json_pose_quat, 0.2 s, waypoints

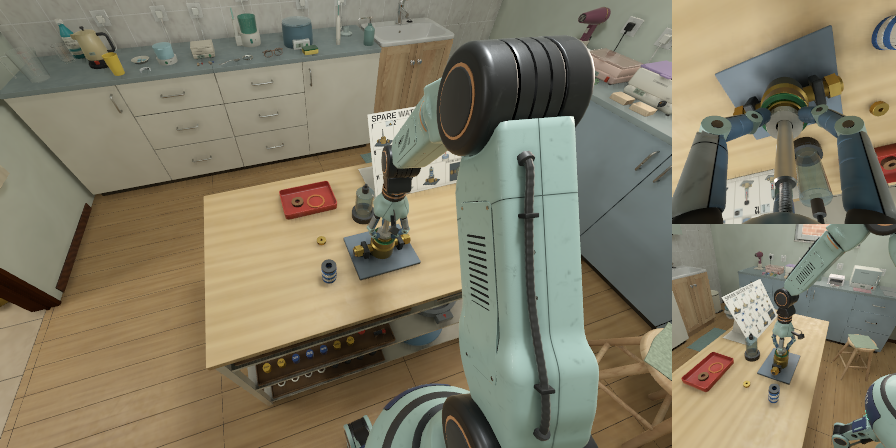R 479 -98 910, 0 0 -100, 77 64 0, 36, tips 0 -26 146, 24 13 146, -22 12 146. Base. Camera 43 187 1553, 60 -19 -77, -30 -96 0
{"arm": {"position": [0.479, -0.098, 0.910], "rotation": [0.001, 0.423, 0.906, 0.000], "gripper": 0.036, "thumb": [0.000, -0.026, 0.146], "index": [0.024, 0.013, 0.146], "middle": [-0.022, 0.012, 0.146]}, "base": [0.000, 0.000, 0.000]}

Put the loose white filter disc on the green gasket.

{"arm": {"gripper": 0.047, "thumb": [0.000, -0.032, 0.145], "index": [0.029, 0.016, 0.145], "middle": [-0.026, 0.015, 0.145]}}
